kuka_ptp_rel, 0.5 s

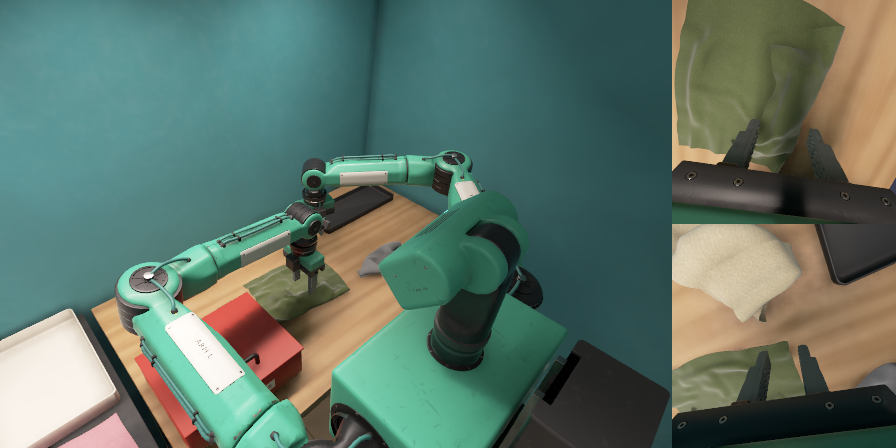R joints 102 42 -102 90 98 -85 62, 648 -251 81, 0 0 -100, -26 -96 0, 32. L joints 100 7 -97 95 99 -84 -4, 509 -92 79, 0 0 -100, -100 1 0, 55. Torso joints 551. Base. Camera -63 374 841, 56 -56 -61, -69 -72 3

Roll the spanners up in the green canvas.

L: PTP_REL {A1 1.28, A2 2.28, A3 -1.14, A4 -4.80, A5 1.77, A6 -0.19, A7 13.95}
L: GRIP(46.0)
